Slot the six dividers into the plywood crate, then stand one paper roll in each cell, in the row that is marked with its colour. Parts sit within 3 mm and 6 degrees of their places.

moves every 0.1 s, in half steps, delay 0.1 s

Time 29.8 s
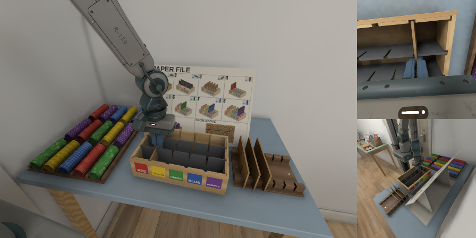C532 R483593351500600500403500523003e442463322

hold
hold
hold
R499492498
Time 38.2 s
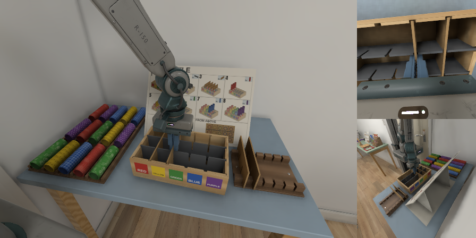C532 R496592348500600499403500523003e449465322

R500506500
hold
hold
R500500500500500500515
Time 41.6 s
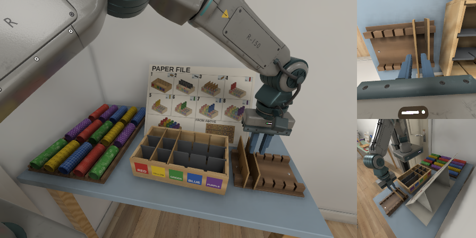C532 R558586339500600499402500518018e483486318

R500542500
R500532500
R500520500
R500508500
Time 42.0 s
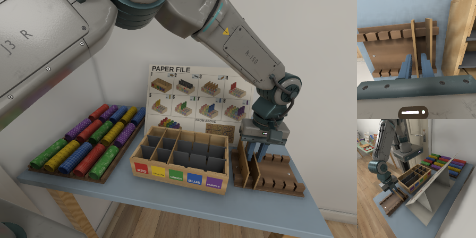C532 R558593339500600500402500518018e485489319

hold
hold
hold
R500500500500500500482
hold
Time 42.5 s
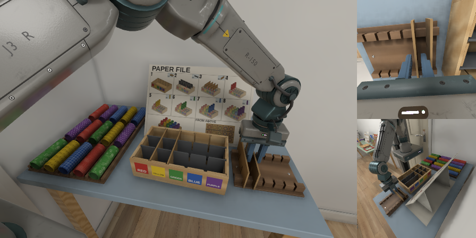C532 R558593339500600500402500518006e485490319

hold
hold
R500494500
R500482500
R500458500
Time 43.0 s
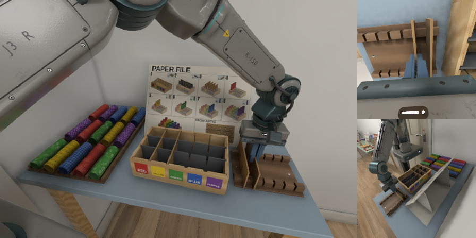C532 R558592339500600500402500518003e485489319

R497432500
R487408500
R469392503500502500500
R443400507
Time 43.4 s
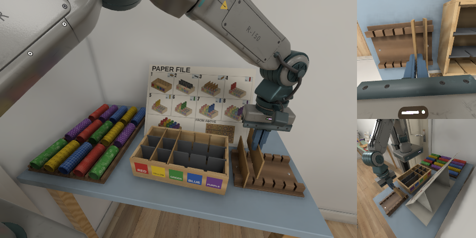C532 R555575339500600500402500518003e479479316

R414422510498504501500
R390458513498504501500e413434493
R374486516498504501500e410440496
R365508515e414448492
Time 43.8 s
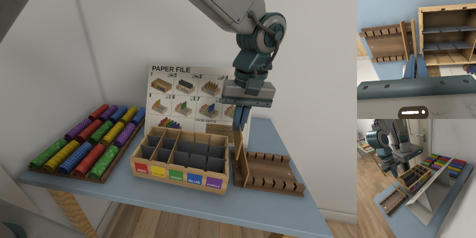C532 R535565342500600500402500521003e462466314

R367518514500504500500e420456487
R386522511
R420524508
R457524505
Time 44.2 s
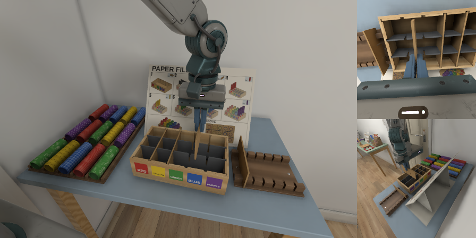C532 R512569345501600500403501523003e449459312

R483520502
R494512502
hold
hold
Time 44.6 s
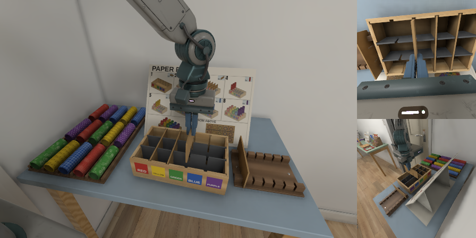C532 R509572345500600500403500523003e448459313

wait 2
R499504496
R499510493
R499516496
R500520500
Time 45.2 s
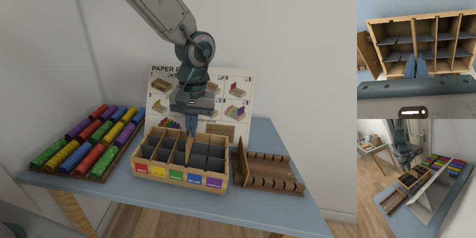C532 R509574344500600500403500523003e449459313

R500522500
R500524500
R500530500
R500538500
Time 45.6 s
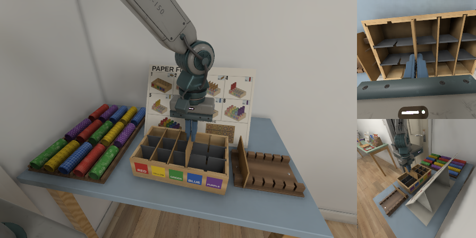C532 R509578344500600500403500523003e451461316

R500544500
R502548499
R500546500
R500540500
